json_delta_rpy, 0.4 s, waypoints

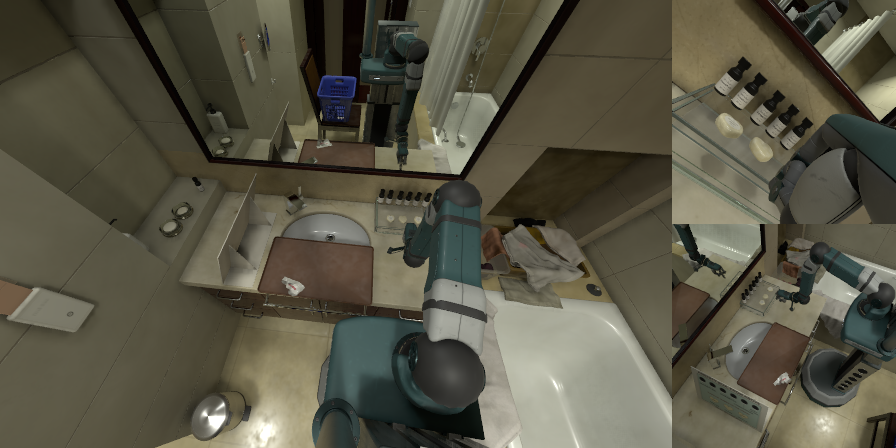R 620 -64 869, 45 -6 -89, 88 -12 45, 0, tips 24 46 82, 17 53 126, 6 44 77. Base. Head 8 55. Camera 12 183 1756, 57 8 -82, 14 -99 0

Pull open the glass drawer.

{"arm": {"position": {"x": 19.9, "y": -0.2, "z": -19.9}, "rotation": {"roll": -0.3, "pitch": -2.4, "yaw": 0.3}, "thumb": {"thumb_x": -2.3, "thumb_y": -2.4, "thumb_z": -1.6}, "index": {"index_x": 0.1, "index_y": -4.5, "index_z": -1.3}, "middle": {"middle_x": 0.1, "middle_y": 0.5, "middle_z": -3.2}}, "head": {"pan": 0.0, "tilt": -0.1}}
